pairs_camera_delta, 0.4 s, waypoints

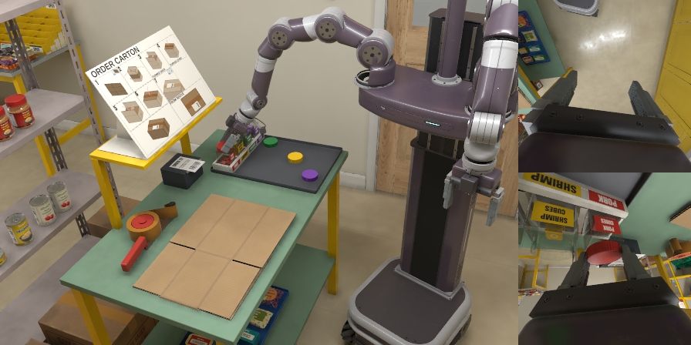R -131 -106 1920, -55 73 40, 11 54 -84, 58. L 499 90 1192, 8 83 56, 72 34 -61, 94. Base. Camera 1080, -8 -83 -56

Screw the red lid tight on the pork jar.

R: position x=+1 y=+2 z=+0 rotation rx=+2.8 ry=+25.2 rz=+16.4 grip=-6 | L: position x=+0 y=+0 z=+0 rotation rx=+0.0 ry=-0.1 rz=+0.1 | base forward=+0 left=+0 turn_left=+0.0
